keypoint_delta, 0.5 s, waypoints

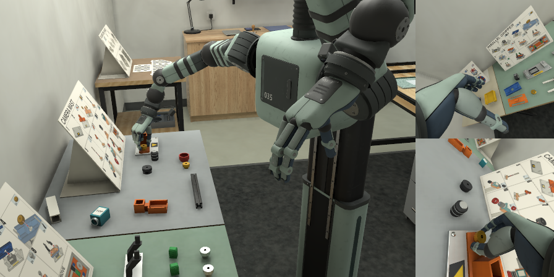R -266 679 1420, 0 100 0, -61 0 -79, 16, tips 15 20 105, 13 59 105, 5 38 58, -8 35 53. L 125 268 502, 0 100 0, 87 0 49, 81, tips 13 10 103, 18 -89 104, 3 -89 105, -11 -90 102. Base. Camera 710, -1 42 91, 100 3 0

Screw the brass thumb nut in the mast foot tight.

R500500500490500488509500512t489512499i512488498m500500499r500500499 L500500500500500500500500500 B500500500
